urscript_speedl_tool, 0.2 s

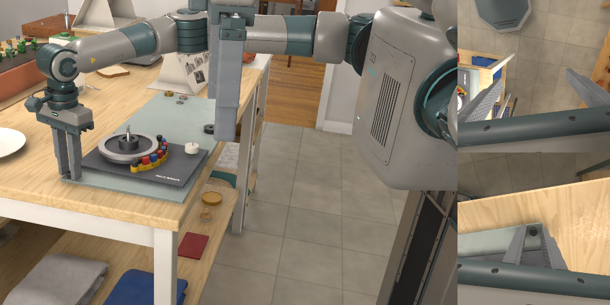R -332 541 916, 0 100 0, -87 0 50, 29. L 4 212 544, 0 100 0, 9 0 -100, 128. Base. Camera 565, 3 45 89, 100 -7 0

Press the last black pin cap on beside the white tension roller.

speedl(in_tool([0.000, 0.000, 0.000, 0.00, 0.00, 0.00]), a=5) # right
rq_move(198) # right
speedl(in_tool([0.000, 0.000, 0.000, 0.00, 0.00, 0.00]), a=5) # left
rq_move(0) # left
set_base([0.000, 0.000, 0.00])
